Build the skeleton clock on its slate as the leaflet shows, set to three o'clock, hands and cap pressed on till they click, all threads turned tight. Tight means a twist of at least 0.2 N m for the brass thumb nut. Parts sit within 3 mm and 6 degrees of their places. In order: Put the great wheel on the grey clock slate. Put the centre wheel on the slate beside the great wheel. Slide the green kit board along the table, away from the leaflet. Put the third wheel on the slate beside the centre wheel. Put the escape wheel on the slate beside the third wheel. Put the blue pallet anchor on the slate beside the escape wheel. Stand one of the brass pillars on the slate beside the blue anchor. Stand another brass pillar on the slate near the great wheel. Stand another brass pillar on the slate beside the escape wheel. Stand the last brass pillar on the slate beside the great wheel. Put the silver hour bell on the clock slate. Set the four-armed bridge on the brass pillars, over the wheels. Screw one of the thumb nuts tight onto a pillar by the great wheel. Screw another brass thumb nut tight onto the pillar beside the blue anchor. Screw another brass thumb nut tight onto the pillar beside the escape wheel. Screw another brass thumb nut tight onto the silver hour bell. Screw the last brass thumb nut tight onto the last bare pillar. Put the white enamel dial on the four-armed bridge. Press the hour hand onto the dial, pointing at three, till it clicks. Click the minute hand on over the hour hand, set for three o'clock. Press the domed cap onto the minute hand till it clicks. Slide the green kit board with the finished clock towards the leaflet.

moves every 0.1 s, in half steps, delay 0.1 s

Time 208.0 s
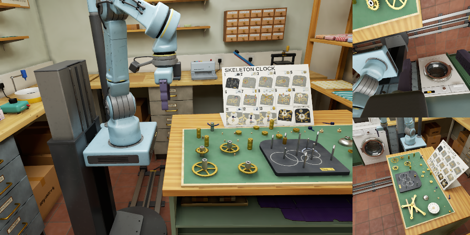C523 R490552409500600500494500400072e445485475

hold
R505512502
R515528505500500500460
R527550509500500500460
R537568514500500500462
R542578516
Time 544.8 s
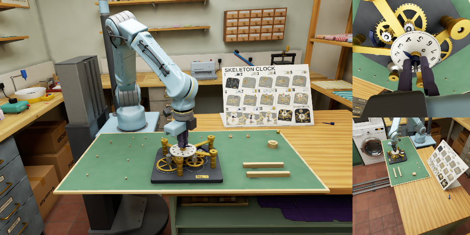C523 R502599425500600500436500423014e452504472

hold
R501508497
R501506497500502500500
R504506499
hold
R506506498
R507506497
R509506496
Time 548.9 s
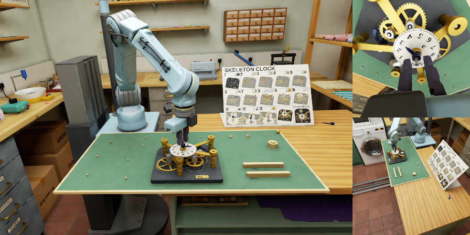C523 R502596425500600500435500424020e452503474

R495502493
R499504498500500500500
R500506500
hold
hold
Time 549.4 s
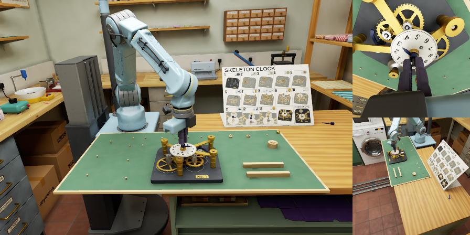C523 R502597424500600500435500424007e452503473

hold
R500504500
R500508500
R500512500
R500516500
R500522500
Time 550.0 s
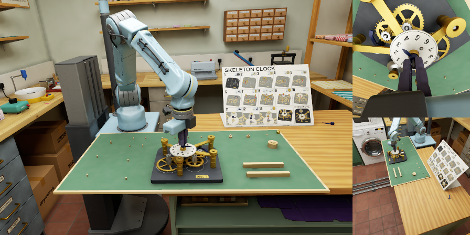C523 R502597424500600500435500424007e452503473

R500528500
R500530500
hold
hold
R498516501
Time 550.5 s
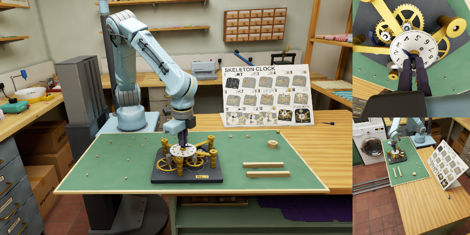C523 R502598424500600499435499424007e452503473

R497506499
R497504499
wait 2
R498506501
R498510501
R498516501
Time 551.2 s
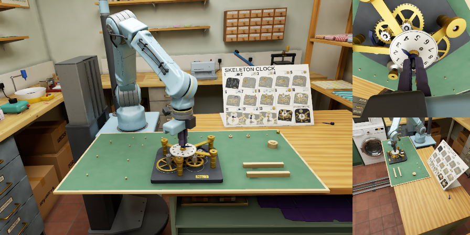C523 R501598424500600500435500424007e452503473

R498520501
R498526501
R498530501
R498536501
R498540501504500500500
R501502497500500500500
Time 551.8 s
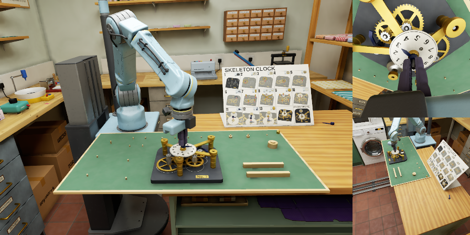C523 R501598424501600498435499424007e452503473

R499502498503500501500
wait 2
R500502500
hold
R498502501500500500509
R498498501
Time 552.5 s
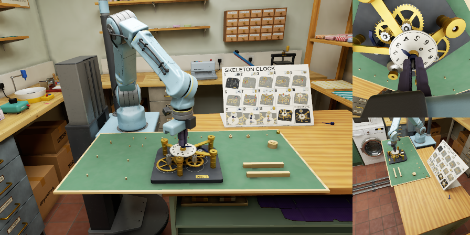C523 R501598424500600500435500424007e452503473

R499496503500500500513
R503496503
R507498506
hold
R501504502
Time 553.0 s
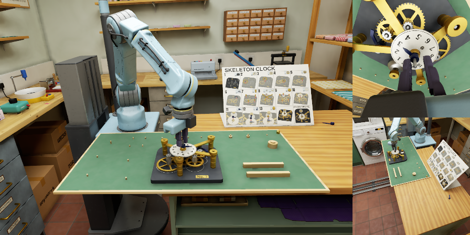C523 R502597425500600500435500424020e452503474

R500510500
R500512500
R499508498
R497504499500500500491
hold
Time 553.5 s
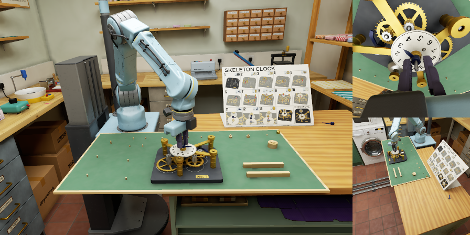C523 R502599425500600500435500424020e453503473

R499500498
hold
R499500498500500500494
hold
hold
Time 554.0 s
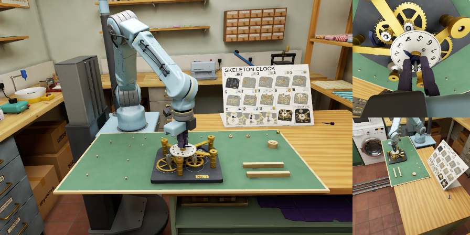C523 R502599425500600500435500424015e453503473

R499498498
R499496498
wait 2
R500492500500500500510
R503486501500500500507
R501470502
R501452502
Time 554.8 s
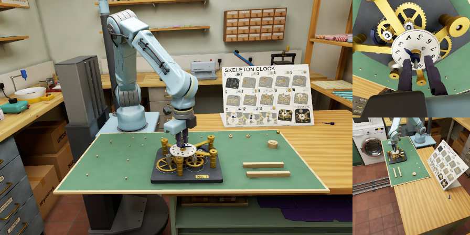C523 R502597425500600500435500424022e453503474

R501424502
R505412507499498498500
R517430534502490489500
R530456563505480479500e472472538
R540476583505472473500
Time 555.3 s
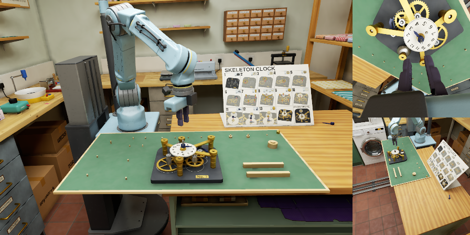C523 R505578431506600501439504421022e450496483

R547488596503470469500
R551494600500470466500
R549496601495472465500
R548498599489474466500
R548496599485474465500
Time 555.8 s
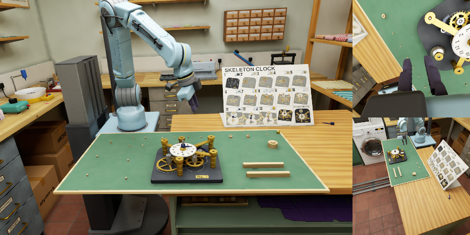C523 R517575457534594506467518407022e443489496

R548496597477478468500e485482557
R547496596470482471500
R547496596466486477500
R542498589463490482500
R530500563472494487500
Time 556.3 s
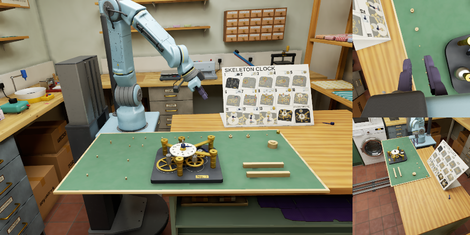C523 R530574484558581491488498401022e441484513

R517498534485496493500
R512498521490498495500
R513498523490498497500
R511498524490498497500
R510498522490498495500
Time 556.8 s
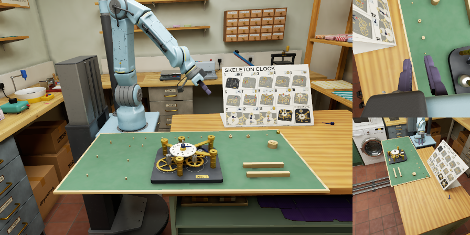C523 R535574494563576481490484402022e443482523

R510500522490498495500
R513500523488498496500
R520498535485496493500
R526496552479496489500
R529496560474494488500
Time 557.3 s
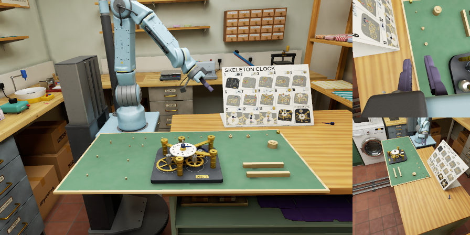C523 R539573502568569474492472404022e446482529

R530496563475492486500
R534496566480490480500e539512438
R537494574480486475500e555518432
R538494578481484473500e573524438
R538496578485482471500e585530448
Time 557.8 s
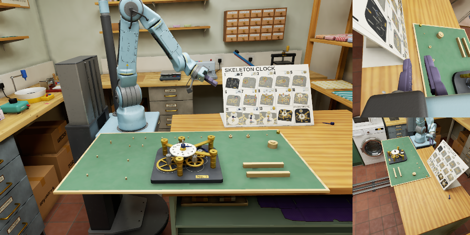C523 R547572521581549468493454411022e454485517

R530504563492484478500e578530462
R519510540497490486500e557524476
R508506516e532514488
R502502506499498498500e511504496
Re502500499
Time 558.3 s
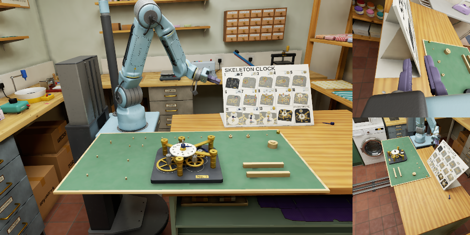C523 R553573533590536474495450414022e472491509

R500500500
hold
hold
R499500498
R501498497
R501498497
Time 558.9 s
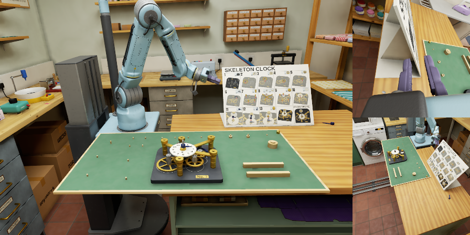C523 R552573533590535474495450414022e472491509

hold
hold
R508518493
R516536485500502500500
R520542480
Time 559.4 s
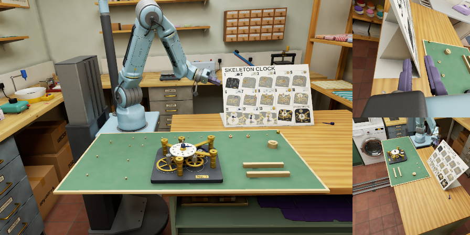C523 R554576531590535474495450414022e474492507

R516538479
R515536477e538538460
R519536478
R519538476
R517536478
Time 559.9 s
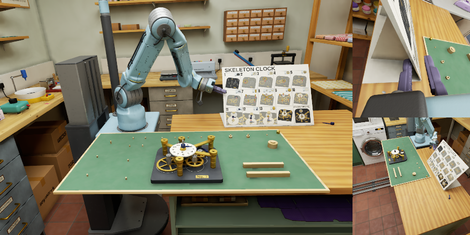C523 R559586525590535473494450414022e486502498

R519536476
R518536474502500499500
R517534472e521538460
R515530471500500500492
R509516479
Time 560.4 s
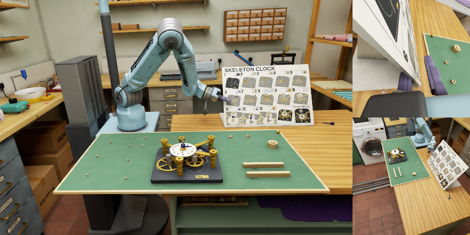C523 R564596518590535474494450413021e494512489

R503504492
hold
hold
R500500500500500500486
hold
hold
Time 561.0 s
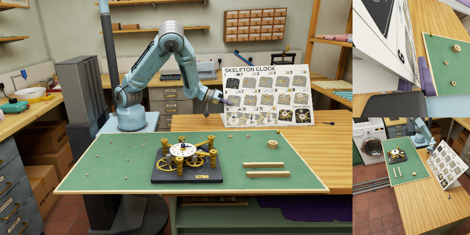C523 R565597516590535474494450414007e494514486

hold
hold
hold
hold
hold
R500478494500500500500
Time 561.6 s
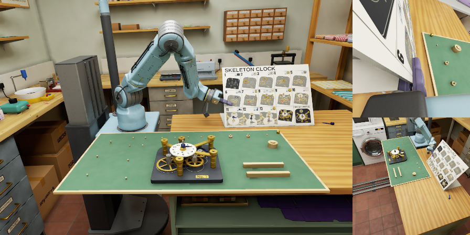C523 R565597516590536474495450414002e494514486

R503456486501496502500
R512434470499492503500e424448503
R525426452500490504500e415456491
R538428436500490506500e424468486
R550438430500490504500e449484485
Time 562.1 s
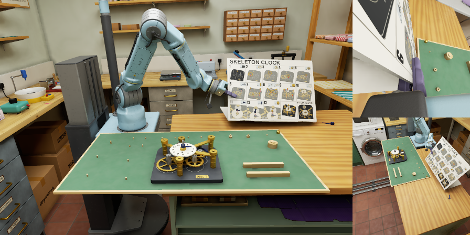C523 R569584509588543481506450414002e479503487

R565444422500488506500
R568448421499488509500
R564454433499492509500
R556464449498494507500
R548468458500494504500
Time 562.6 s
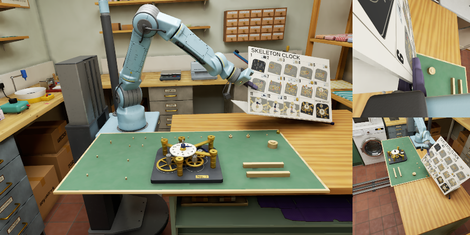C523 R585570490584554491522451416002e473499490

R547470461500494504500
R550468462500494506500
R551464466498494507500e545512528
R552464463498494507500
R552466461498494507500
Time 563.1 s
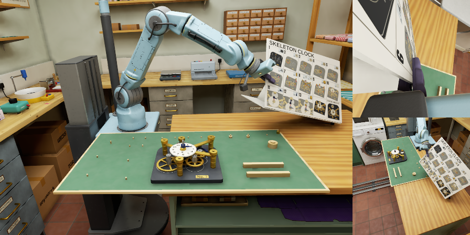C523 R598561480578562496534453419002e484499502

R553466465498494505500
R554464469498494505500
R554464469498494505500
R551466470500494504500
R543472477499496503500
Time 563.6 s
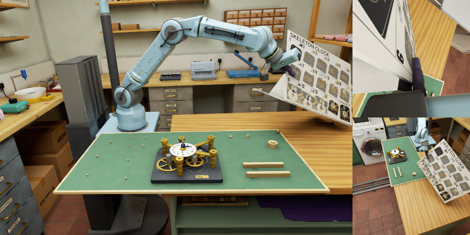C523 R612553471571570499544454423002e499510502

R538476481499496503500
R536478482499496503500
R530484482
R516490492
hold
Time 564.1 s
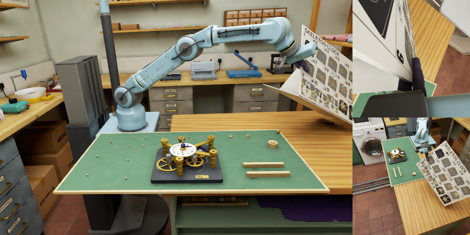C523 R621549467567574500549456425002e513526498

hold
hold
R502508499
R500520500
R501528502503498497500
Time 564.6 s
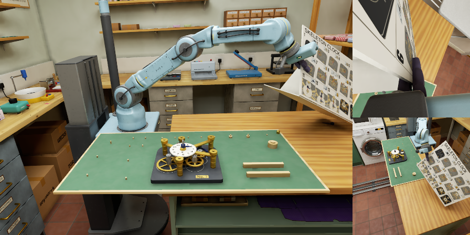C523 R621550467568574500549455425002e513526498

R499524503
R500524500
R499518498
R492502497500500500500
R483482494500500506500
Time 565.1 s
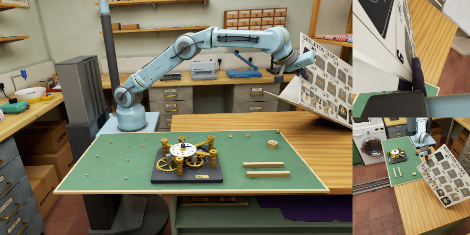C523 R621556467569573501549455425002e511525498

R476474492499500509500
R473478491498500507500
R465482487498500505500
R459486488
R455492487500500500500
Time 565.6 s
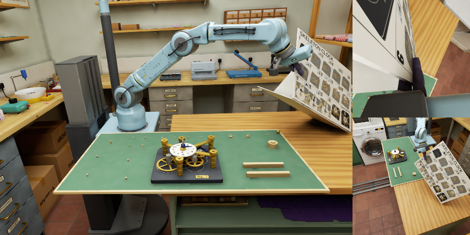C523 R614551464563578500552457426002e508521498

R450496487
R449498485
R449498485
R452498486
R449498485
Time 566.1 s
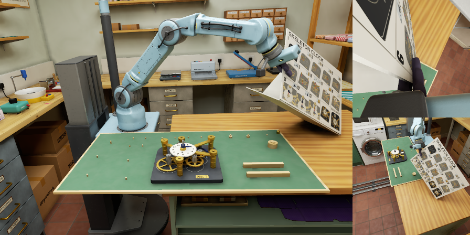C523 R600551460563578499552457426002e497510497

R449496485
R449498485
R449498485
R452498486
R451498484
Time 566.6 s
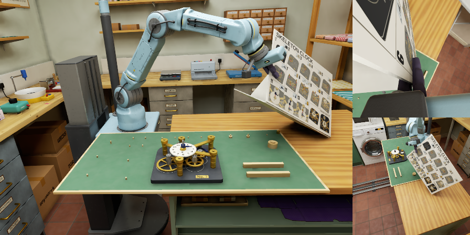C523 R587551455563578499552457426002e486502497

R449498485
R449498485
R451498484
R451498484
R449498485
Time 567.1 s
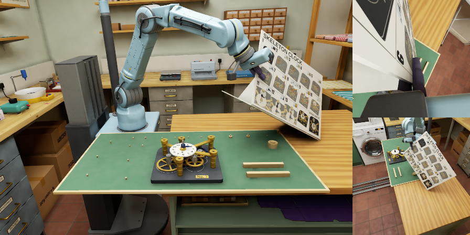C523 R573551451563578500552458426002e476497497

R450498487
R451498484
R458498486
R466498489
R481498496
